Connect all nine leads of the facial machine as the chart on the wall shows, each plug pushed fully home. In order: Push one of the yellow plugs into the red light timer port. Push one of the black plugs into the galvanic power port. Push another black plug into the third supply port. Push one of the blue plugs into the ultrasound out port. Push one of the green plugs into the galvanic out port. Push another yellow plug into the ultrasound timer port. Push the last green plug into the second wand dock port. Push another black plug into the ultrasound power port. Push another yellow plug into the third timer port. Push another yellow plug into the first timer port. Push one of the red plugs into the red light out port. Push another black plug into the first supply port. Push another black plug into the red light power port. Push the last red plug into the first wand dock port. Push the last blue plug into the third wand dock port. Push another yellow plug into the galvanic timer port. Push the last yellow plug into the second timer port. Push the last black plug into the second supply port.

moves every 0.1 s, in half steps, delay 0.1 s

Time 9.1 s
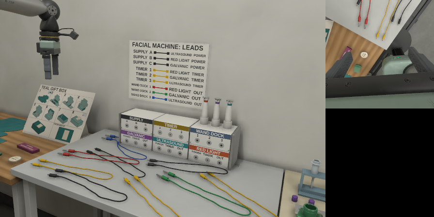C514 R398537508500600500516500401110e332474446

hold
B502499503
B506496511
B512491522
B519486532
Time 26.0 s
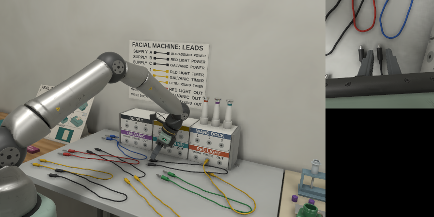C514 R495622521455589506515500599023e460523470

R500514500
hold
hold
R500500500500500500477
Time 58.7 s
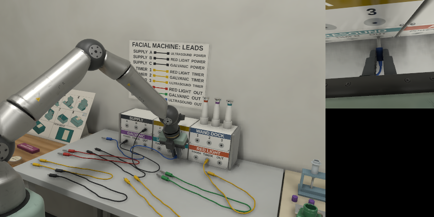C514 R521620526521589540589499455012e442514474

R511500522
R511500522
R512498524
R515498532
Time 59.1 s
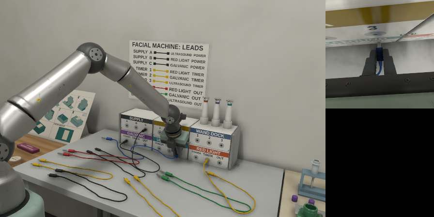C514 R522620528520590539589500455012e443516476

R515498532
R510498523
R509498519
R505498509
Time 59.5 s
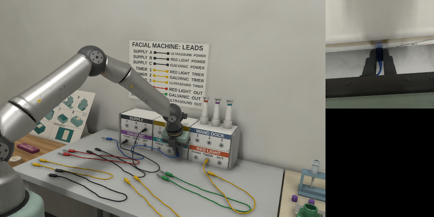C514 R523620530520590538589500455012e443518477

R500498500
R497498497
hold
hold
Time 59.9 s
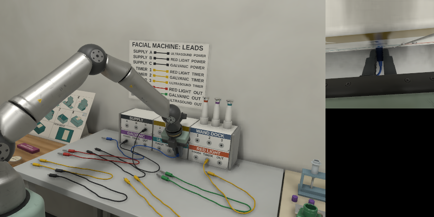C514 R523620530521589540589499455012e443516476

R498500499499500502513
hold
R500498500500500500500
R499494497
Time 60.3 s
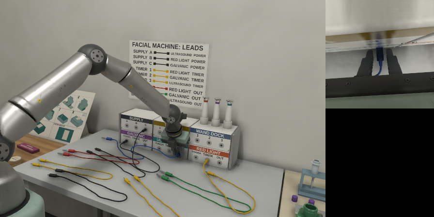C514 R523620530521589540589500455025e443517476

R495480491
R493468486500498500500
R492468484502488501500
R491476481503476499500
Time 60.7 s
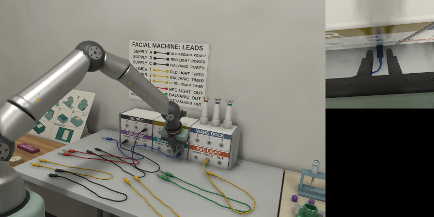C514 R522615528520589541590499457025e442512473

R492480477503468499500
R489482474504464500500
R491486470504464500500e520488467
R490488468504464500500
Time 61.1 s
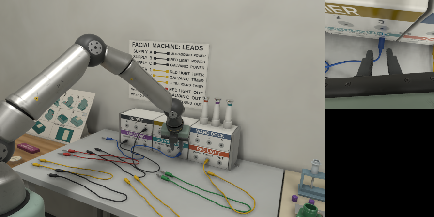C514 R520611523510588547598499480025e446508464

R489490469504462502500
R490494466504462502500
R490496466504464502500
R488496465504464502500
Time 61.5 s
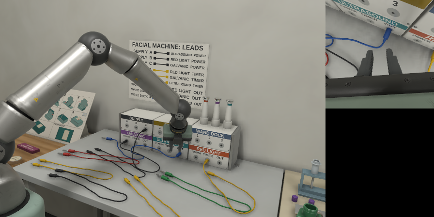C514 R517609515496586550600500509025e451507458

R489498463504464502500
R490500466504464502500
R491502464504462502500
R489502463504462502500
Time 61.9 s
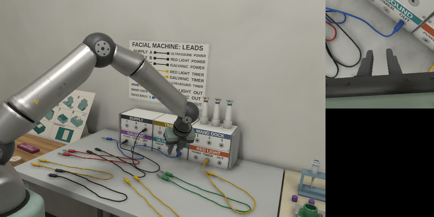C514 R515608508483585550595500533025e454508454

R489500463503464503500
R491502464503464503500
R492506462503464503500e520520493
R491508464503464503500e519520497
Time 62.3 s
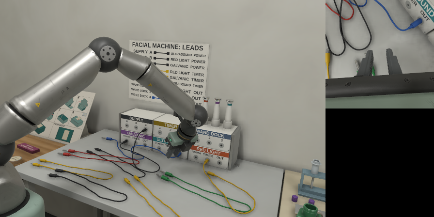C514 R513609499466583544579500561025e460512450

R491508468503468503500
R493510475503474503500
R495518481501482503500
R499522487500492500500
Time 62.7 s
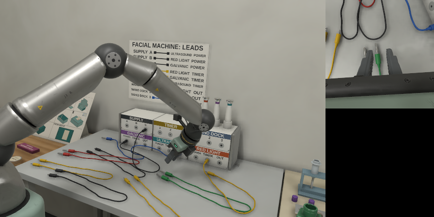C514 R511611493456581538565500576025e463515449

R499514493500498500500
hold
hold
hold
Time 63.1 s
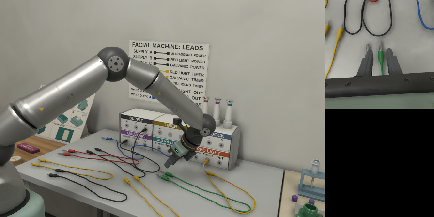C514 R511614491454581536562500579025e465517449

R502518501
R502536501
R502542501
R500536500
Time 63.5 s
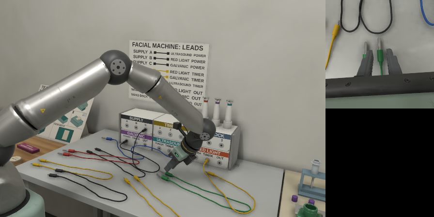C514 R511619491454581536562500579025e466519449

R500528500
R500516500
R500506500
hold
